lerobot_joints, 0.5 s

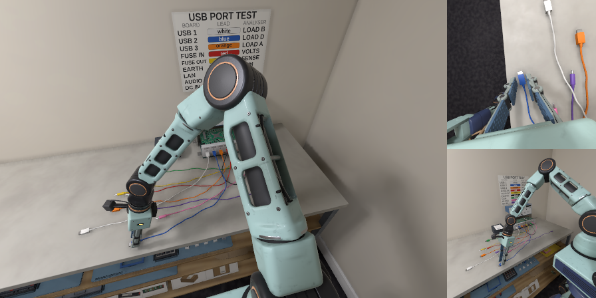R joints 2 49 47 119 -44 21 -27, 352 343 886, -6 34 -94, 99 15 -1, 25. Torso joints 412. Base. Camera 1 115 1555, 72 -18 -67, -24 -97 0
{"j1.pos": 2.2, "j2.pos": 48.7, "j3.pos": 46.6, "j4.pos": 118.8, "j5.pos": -43.9, "j6.pos": 20.5, "j7.pos": -27.2, "grip.pos": 18, "t1.pos": 411.7, "forward.pos": 0.0, "left.pos": 0.0, "turn_left.pos": 0.0}

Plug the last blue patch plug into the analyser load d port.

{"j1.pos": 0.3, "j2.pos": 49.8, "j3.pos": 44.1, "j4.pos": 118.5, "j5.pos": -45.1, "j6.pos": 18.7, "j7.pos": -26.3, "grip.pos": 18, "t1.pos": 411.7, "forward.pos": 0.0, "left.pos": 0.0, "turn_left.pos": 0.0}
